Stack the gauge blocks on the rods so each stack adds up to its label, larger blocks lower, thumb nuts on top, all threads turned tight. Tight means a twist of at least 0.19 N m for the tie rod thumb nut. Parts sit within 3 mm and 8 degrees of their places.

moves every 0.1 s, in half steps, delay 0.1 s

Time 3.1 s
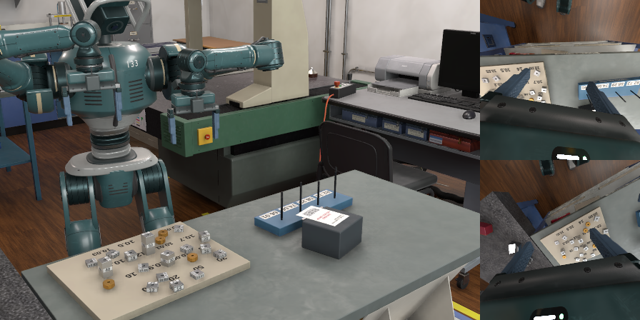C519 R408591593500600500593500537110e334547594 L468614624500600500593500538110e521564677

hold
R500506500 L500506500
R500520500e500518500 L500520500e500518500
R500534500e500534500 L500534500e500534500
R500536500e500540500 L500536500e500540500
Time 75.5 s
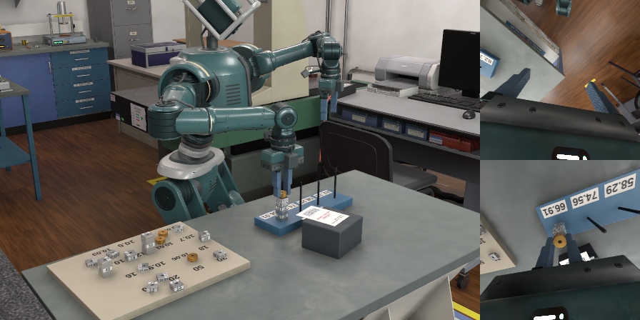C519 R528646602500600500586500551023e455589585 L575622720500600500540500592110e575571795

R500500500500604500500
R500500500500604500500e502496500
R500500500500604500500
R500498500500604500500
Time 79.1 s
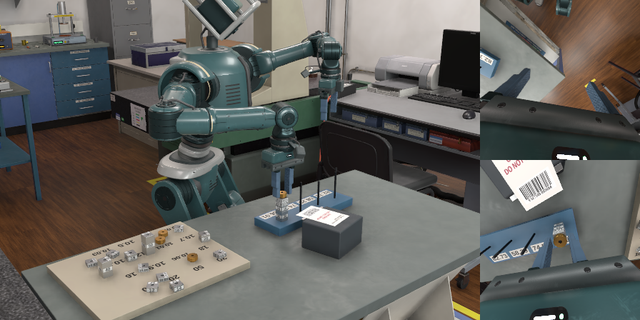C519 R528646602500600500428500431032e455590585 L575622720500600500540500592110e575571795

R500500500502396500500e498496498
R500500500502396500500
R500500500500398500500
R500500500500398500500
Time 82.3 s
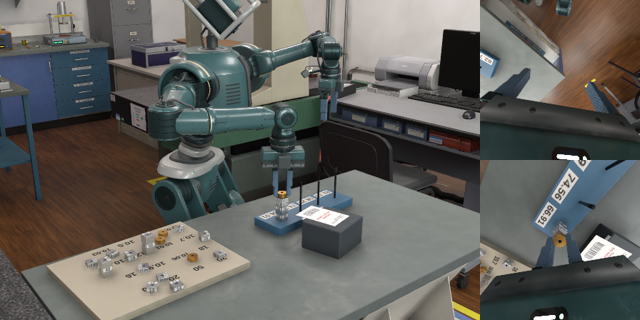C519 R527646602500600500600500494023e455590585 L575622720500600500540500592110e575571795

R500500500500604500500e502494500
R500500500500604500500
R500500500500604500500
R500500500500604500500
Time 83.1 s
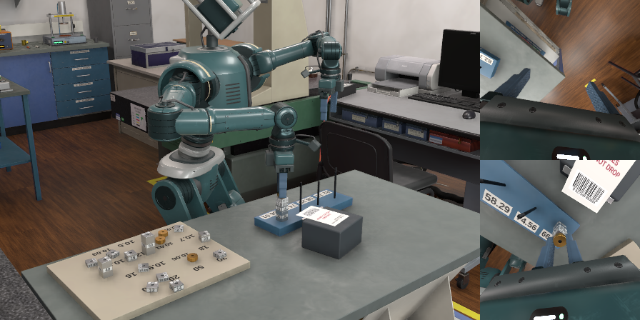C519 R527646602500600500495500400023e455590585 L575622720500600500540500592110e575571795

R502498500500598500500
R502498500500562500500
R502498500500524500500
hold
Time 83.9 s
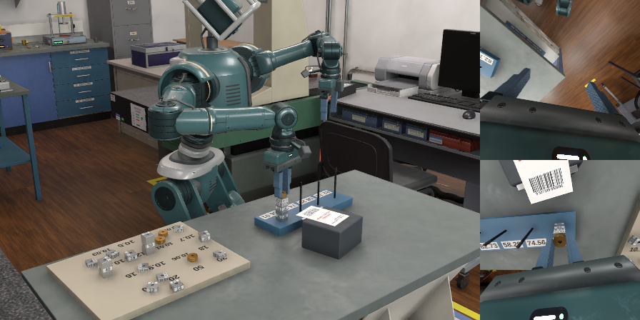C519 R528646602500600500436500423023e455589585 L575622720500600500540500592110e575571795

hold
R500500500500504500500
R500500500500506500500
hold
R500500500500506500500
hold
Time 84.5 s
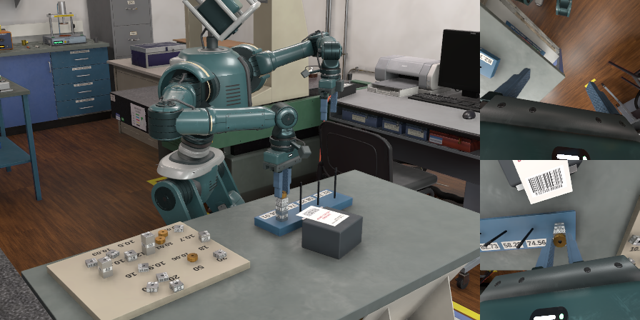C519 R528646602500600500435500424023e455589585 L575622720500600500540500592110e575571795

hold
R500498500500504500513
hold
hold
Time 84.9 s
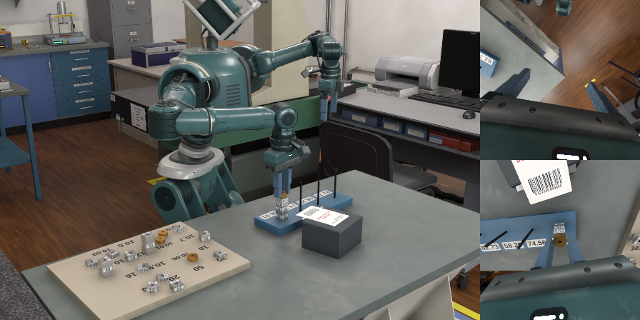C519 R528646602500600500434500425031e455589585 L575622720500600500540500592110e575571795

hold
hold
hold
R500486500
R500468500
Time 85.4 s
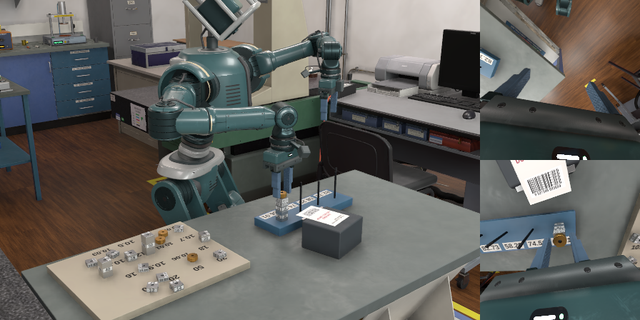C519 R528646602500600500433500425036e455589585 L575622720500600500540500592110e575571795

R493444497
R486430491498498500500
R463440473498492500500
R439460458500486500500
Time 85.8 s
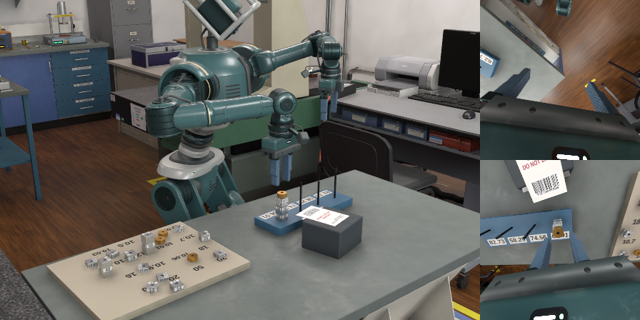C519 R526635601500600500434500425036e453587585 L575622720500600500540500592110e575571795

R421486450500478500500
R414504446500470500500
R411514442500466502500
R411518442500466502500
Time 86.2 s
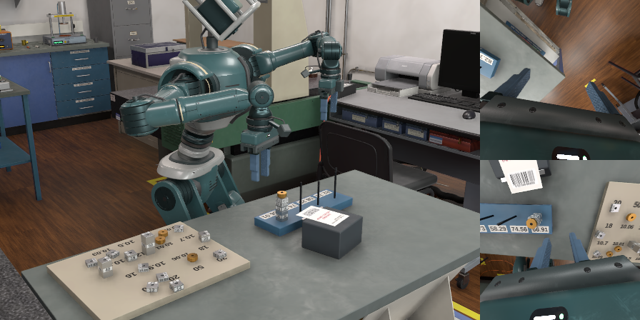C519 R510630591501600500447500415036e436587588 L575622720500600500540500592110e575571795

R413518442500466502500
R413516442500466500500e428506537
R413516442500466500500e435508537
R411516442498466500500e443508539
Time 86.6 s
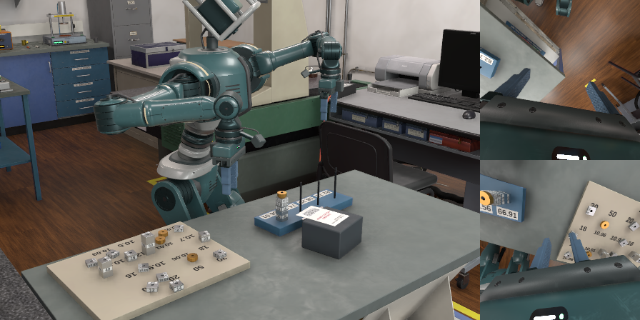C519 R491634578500600500470500405036e418588596 L575623720500600500540500592110e575571795

R411516442498466500500e451506538 Le502502500
R411516442500466502500e458504534
R413516442500466502500e466498530
R413518442500466502500e470502529
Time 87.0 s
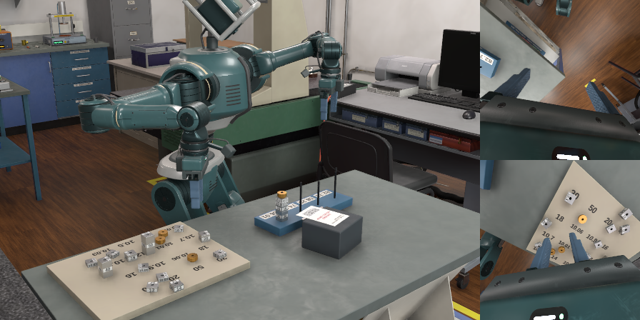C519 R471638566501600500495500400036e407590604 L575622720500600500540500592110e575572795

R414516444500466500500e478502521
R413516442500466500500e485502516
R413516442498466500500e490500510
R413518442498466500500e495502505
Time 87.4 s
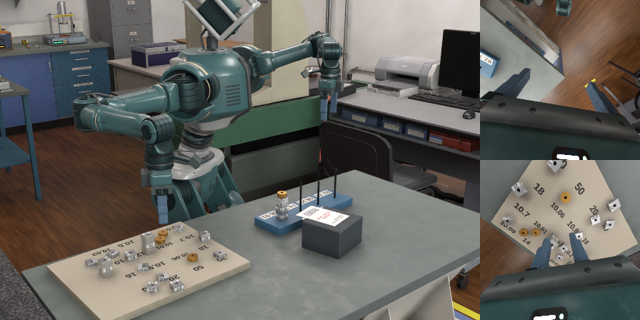C519 R451642553500600501520500402036e402590609 L575623720500600500540500592110e575572795

R412520444500466500500
R416520445500466500500
R427522451500466502500
R440524460498468502500
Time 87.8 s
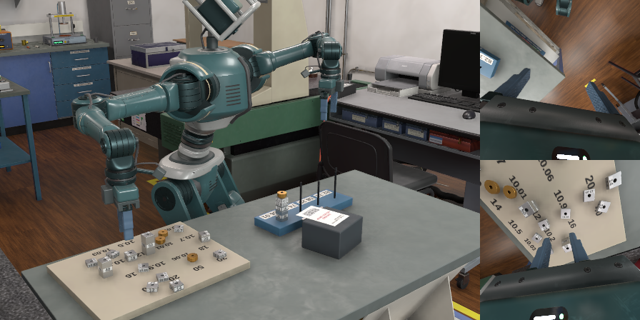C519 R432646541501600500544500410036e402590610 L575622720500600500540500592110e575572795

R461522474498474500500
R480518486500484500500
R494508493500492500500
R500502498
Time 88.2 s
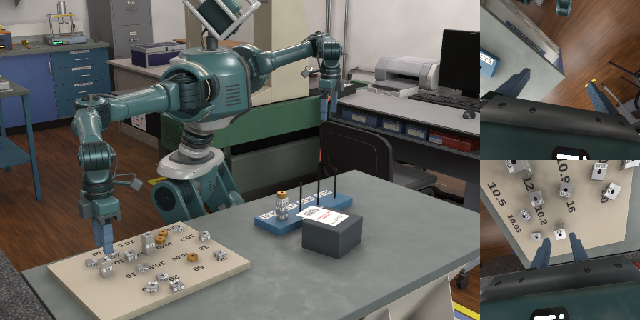C519 R422651535501600500560500420036e404590607 L575622720500600500540500592110e575572795

hold
hold
hold
R500512500
R500524502e502512498
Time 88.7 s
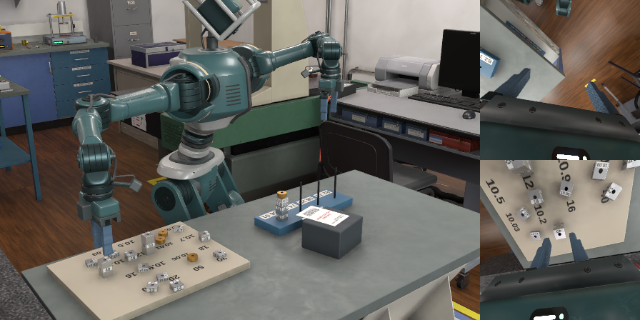C519 R422651535500600500561500421036e404590607 L575622720500600500540500592110e575572795

R500538502
R500546500
R500536500500498500500
R500520500500498500480
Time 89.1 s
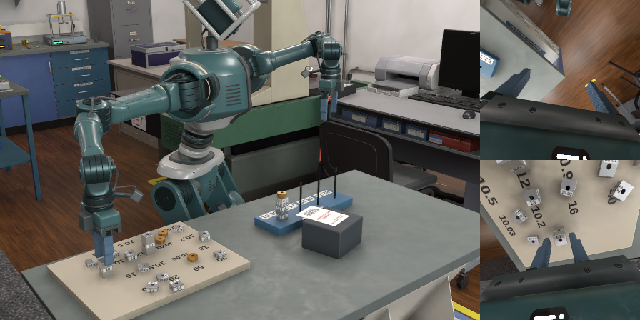C519 R422659535500600500561500421036e404592607 L575622720500600500540500592110e575572795

R500510500
hold
R500502500
hold
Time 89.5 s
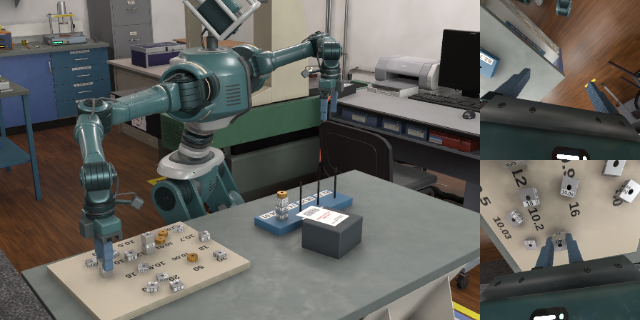C519 R422662535500600500562500421024e405592606 L575622720500600500540500592110e575572795

hold
hold
R500502500500500500504
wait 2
R502486500
R505470503
R522448516
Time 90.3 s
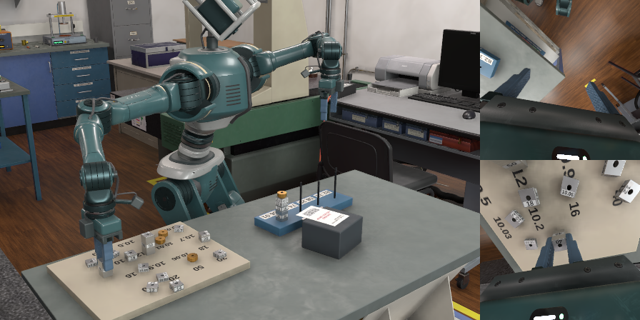C519 R422661535500600500562500421024e405592606 L575622720500600500540500592110e575572795

R541434530e485494514
R561438542e485494514
R575452551e489496513 Le498494500
R582464555e494500508
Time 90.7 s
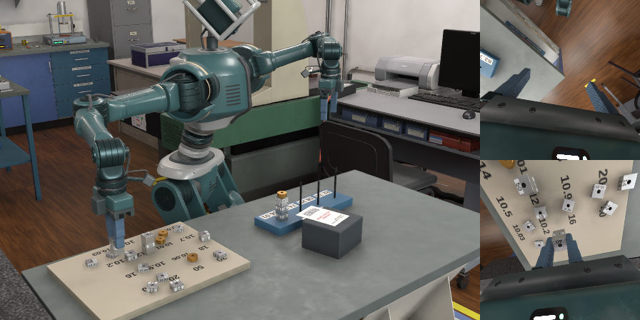C519 R431649541500600500562500421024e402590610 L575622720500600500540500592110e575572795

R585472557
R587478560500498500500
R587480560
R587480560502498500500e515504484
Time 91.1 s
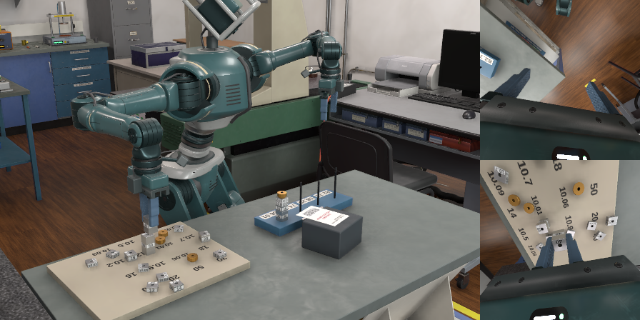C519 R449642553500600499562500422024e401589610 L575622720500600500540500592110e575571795

R587480560
R587480558
R587480558500498500500
R587480560
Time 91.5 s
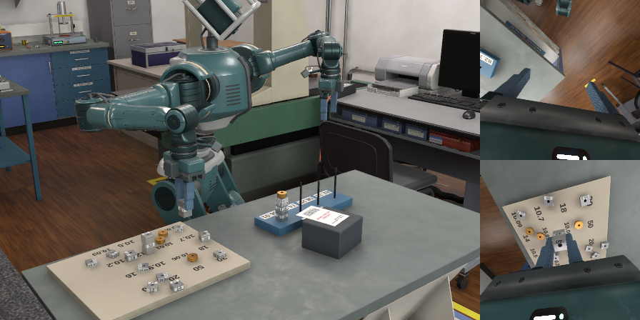C519 R468638566499600500563500422024e406589606 L575622720500600500540500592110e575571795

R587482560502498498500
R587480558
R587480558
R587480560500498500500
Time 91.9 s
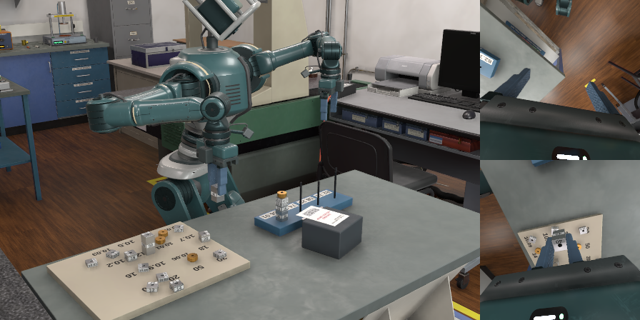C519 R488633579500600500564500423024e416588597 L575622720500600500540500592110e575571795

R587480560
R587480558
R587480558
R585480559500498498500
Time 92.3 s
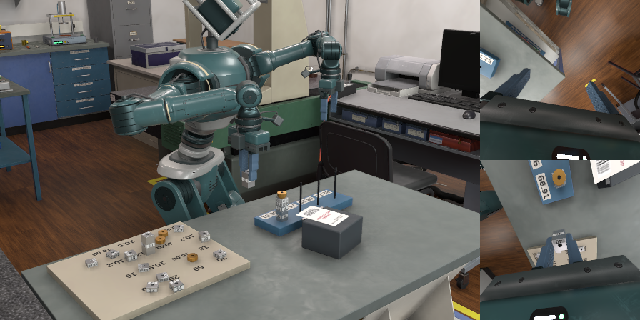C519 R507629592500600500565500424024e434587589 L575622720500600500540500592110e575571795

R585478559e597484484 Le500502500
R587480560502498500500
R585482559
R575490553
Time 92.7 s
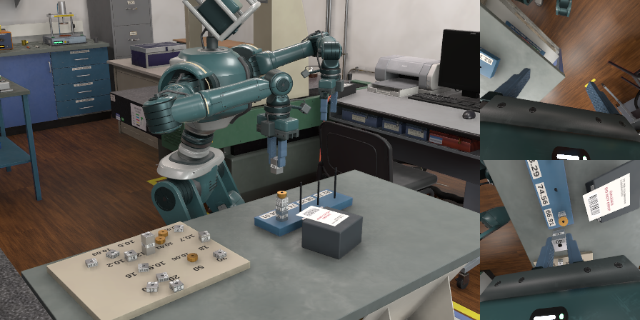C519 R526624605500600500566500425024e456585585 L575622720500600500540500592110e575571795

R563496543500498498500
R541504530
R522510516
R509508504
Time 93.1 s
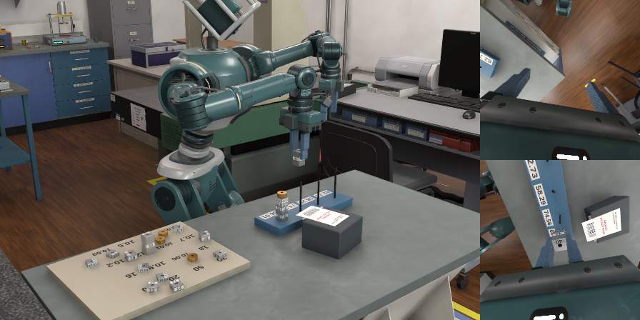C519 R540623614500600500567500425024e473583586 L575622720500600500540500592110e575571795

hold
R500500500
hold
hold
R498508500
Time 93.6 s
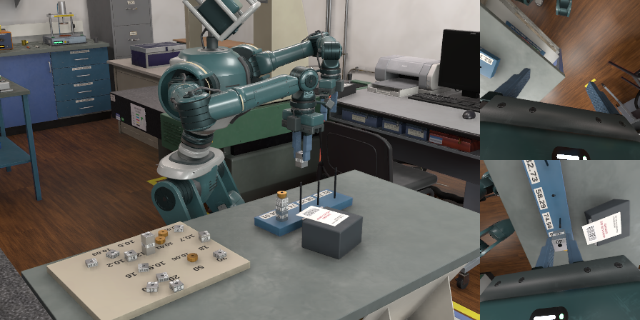C519 R542625615500600500566500425024e474584586 L575622720500600500540500592110e575571795

R498520500
R500534500
R500544500
R500542500
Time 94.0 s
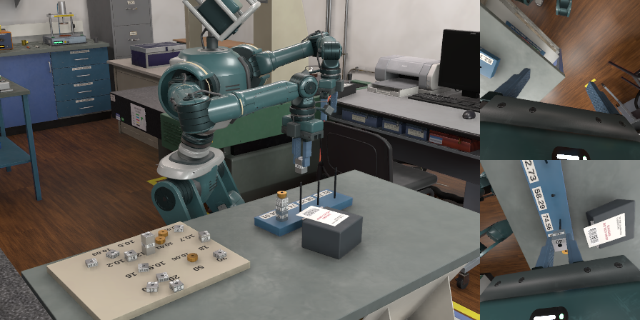C519 R541630615500600500566500425024e473586586 L575622720500600500540500592110e575571795

R500532500
R500522500
R498514500
hold
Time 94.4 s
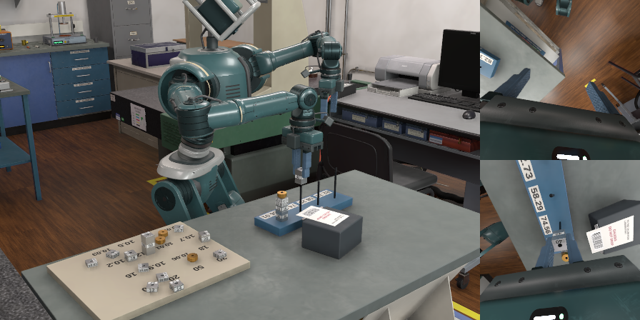C519 R541637615500600500566500425024e473588586 L575622720500600500540500592110e575571795

R500500502
hold
hold
R500510500
R500522500
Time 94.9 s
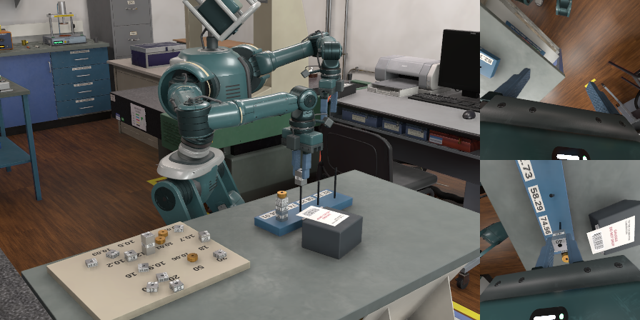C519 R541638615500600500566500425024e473589586 L575622720500600500540500592110e575571795

R500540500
R500556500e500510500
R500562500
R498556502502500500500
